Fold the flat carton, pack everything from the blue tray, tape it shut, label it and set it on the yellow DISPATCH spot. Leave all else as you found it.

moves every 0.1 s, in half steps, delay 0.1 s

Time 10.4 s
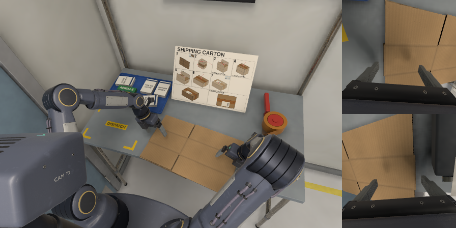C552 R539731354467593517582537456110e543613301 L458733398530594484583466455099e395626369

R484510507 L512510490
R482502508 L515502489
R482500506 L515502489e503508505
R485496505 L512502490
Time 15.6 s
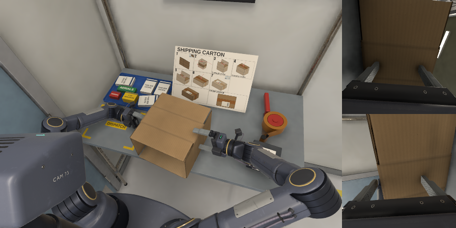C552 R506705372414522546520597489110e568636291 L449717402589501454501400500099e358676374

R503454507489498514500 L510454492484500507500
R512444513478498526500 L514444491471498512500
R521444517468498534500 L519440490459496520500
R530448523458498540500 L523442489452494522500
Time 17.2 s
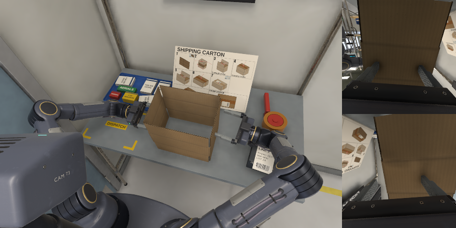C552 R532698387411498545455511411110e567646304 L463699398594501467533490594099e365649373

R496528501484506507500 L507522495487498505500
R494520501 L505518495
R496514501 L505514497498500500500
R502506498 L498506498
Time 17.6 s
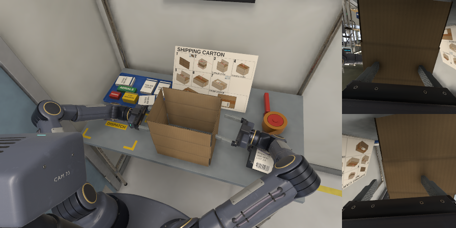C552 R533704387412499547453500412110e568649306 L464704397595501468532500595099e366651374

R511500494500504500500 L487500501
R534498487 L465498509
R549494482 L449494516
R534496487 L463494510
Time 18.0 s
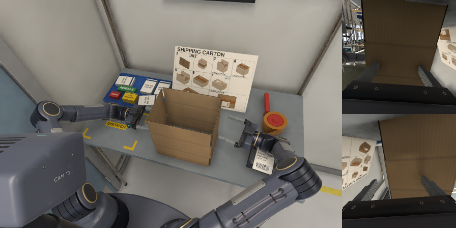C552 R538705385412499548452500412110e569650305 L459704399595501468532500595099e365652374

R511498494
hold
hold
R497488495495502493488 L492464500520516511503
R495478493491504486476 L483428502539530519500
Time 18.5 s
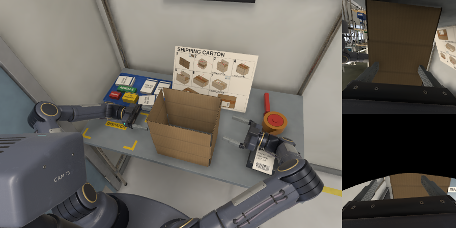C552 R541704384412499548452500412110e569651303 L456703400595501468532500595099e363651373

R496474489488504481500 L479414504544536522500
R498476489488506481463 L478418505544536522504
R498474491488506481500 L477416509546536522500
R496474491488504481472 L478416507544536522500
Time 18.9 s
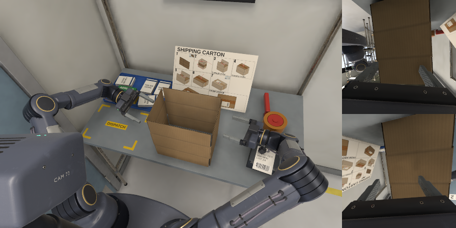C552 R540700383415514551448499414089e566639300 L452687401582527450556479580103e371635369

R496472491488504481500 L482422506544536522500
R496474491487504483488 L488430508544536522500
R498474491487504483500 L501442504544536522503
R498474491490506481488 L514458501544536522500
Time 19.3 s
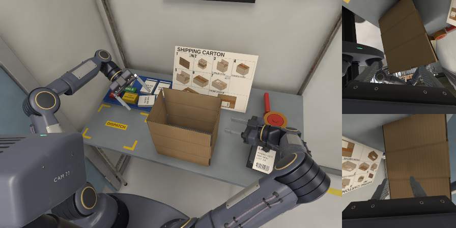C552 R540694381420530552445498416049e559627296 L448670404560558445579468552103e380624365

R498474489488506481500 L527470498544536522500
R498474489487504483488 L538482494545536520500
R498474491488504481500 L549490492545536520500
R498474489488504481488 L555496492544534522503
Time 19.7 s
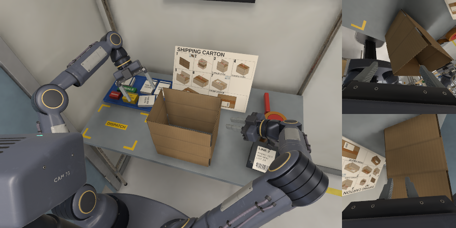C552 R540689380427545551442498419024e552617293 L454664404535583456594470518106e391618363

R496472489488506481500 L559498492546536522500
R498474489487506483488 L557498494544536522500
R498472489487504483500 L557496494544536522500e555486483
R500474492489504483500 L555494494543532520500e549488482
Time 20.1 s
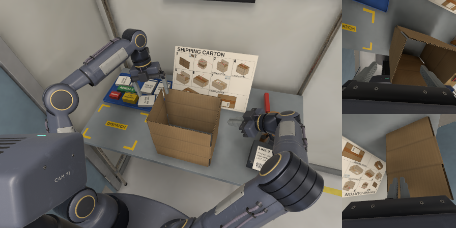C552 R539684378436559549438499421000e545609289 L466663403511597481598486484109e404613358

R497484493494502489500 L534494495528520512500
hold
hold
hold
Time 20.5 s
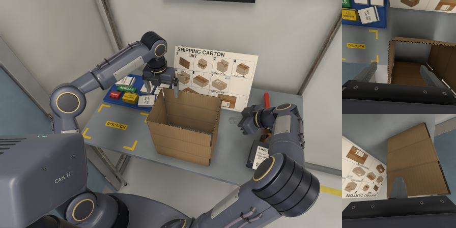C552 R540680376442567547437500422000e541606286 L474662402499600500594501467109e411611355

hold
L498498498
hold
R496498499
hold
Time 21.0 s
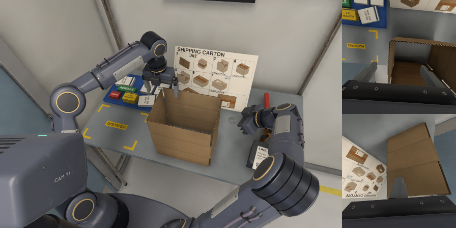C552 R540680377442567547437500422000e541606286 L474662402500600500594500467109e411612355

hold
hold
R483496502 L503524495
R470492506 L510550492
R465492509 L516558491
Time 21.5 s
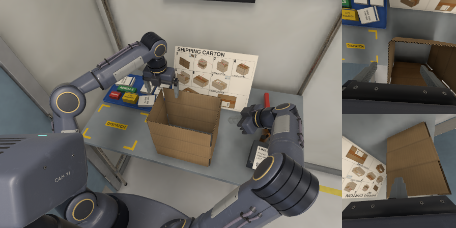C552 R538680377442567547437500422000e541606286 L474664402500600500594500467109e411612356

R463492510 L521552490
R456498513 L527530488
R446504515 L532510486
R446514515 L540506484
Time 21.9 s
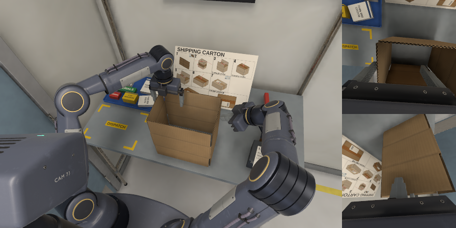C552 R530679380442567547437500422000e539605286 L479675400500600500594500467109e413613357

R448524515 L547512482
R459532511498500500500 L549518482
R472536506 L547526482
R483536502 L541534482
